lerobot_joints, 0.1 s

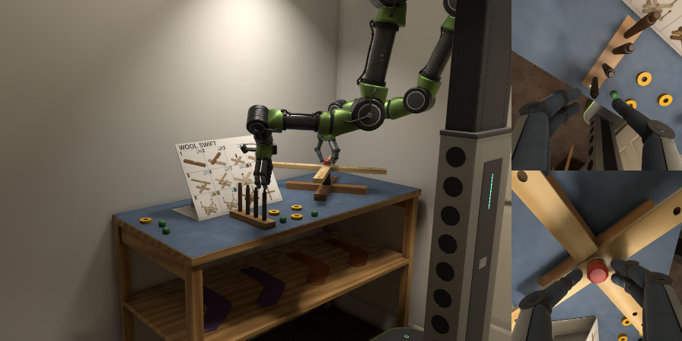R joints -15 14 73 -8 -53 -166, 589 -95 944, -8 0 -100, -99 -7 8, 40, tips 0 -29 145, 12 28 147, -12 28 146. L joints 46 2 91 39 -102 80, 390 444 959, 0 -1 -100, 51 -86 0, 43, tips 0 31 146, 12 -30 147, -12 -30 146. Torso joints 838. Base. Camera -816 1487 1351, 75 -62 -21, -64 -77 0
{"right_j1.pos": -14.9, "right_j2.pos": 14.4, "right_j3.pos": 73.0, "right_j4.pos": -7.9, "right_j5.pos": -52.5, "right_j6.pos": -165.9, "right_grip.pos": 32, "right_thumb_x.pos": 0.0, "right_thumb_y.pos": -29.1, "right_thumb_z.pos": 145.3, "right_index_x.pos": 11.5, "right_index_y.pos": 28.0, "right_index_z.pos": 146.6, "right_middle_x.pos": -11.5, "right_middle_y.pos": 27.8, "right_middle_z.pos": 146.1, "left_j1.pos": 46.3, "left_j2.pos": 1.8, "left_j3.pos": 90.6, "left_j4.pos": 39.5, "left_j5.pos": -101.9, "left_j6.pos": 79.6, "left_grip.pos": 34, "left_thumb_x.pos": 0.0, "left_thumb_y.pos": 30.6, "left_thumb_z.pos": 145.6, "left_index_x.pos": 11.5, "left_index_y.pos": -29.8, "left_index_z.pos": 146.6, "left_middle_x.pos": -11.5, "left_middle_y.pos": -29.8, "left_middle_z.pos": 146.4, "t1.pos": 838.1, "forward.pos": 0.0, "left.pos": 0.0, "turn_left.pos": 0.0}

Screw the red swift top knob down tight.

{"right_j1.pos": -14.7, "right_j2.pos": 14.4, "right_j3.pos": 72.9, "right_j4.pos": -7.5, "right_j5.pos": -52.4, "right_j6.pos": -166.7, "right_grip.pos": 32, "right_thumb_x.pos": 0.0, "right_thumb_y.pos": -28.9, "right_thumb_z.pos": 145.3, "right_index_x.pos": 11.5, "right_index_y.pos": 27.3, "right_index_z.pos": 146.4, "right_middle_x.pos": -11.5, "right_middle_y.pos": 27.1, "right_middle_z.pos": 146.0, "left_j1.pos": 46.3, "left_j2.pos": 1.8, "left_j3.pos": 90.6, "left_j4.pos": 39.5, "left_j5.pos": -101.9, "left_j6.pos": 79.6, "left_grip.pos": 34, "left_thumb_x.pos": 0.0, "left_thumb_y.pos": 30.8, "left_thumb_z.pos": 145.7, "left_index_x.pos": 11.5, "left_index_y.pos": -30.1, "left_index_z.pos": 146.7, "left_middle_x.pos": -11.5, "left_middle_y.pos": -30.4, "left_middle_z.pos": 146.9, "t1.pos": 838.1, "forward.pos": 0.0, "left.pos": 0.2, "turn_left.pos": 0.0}
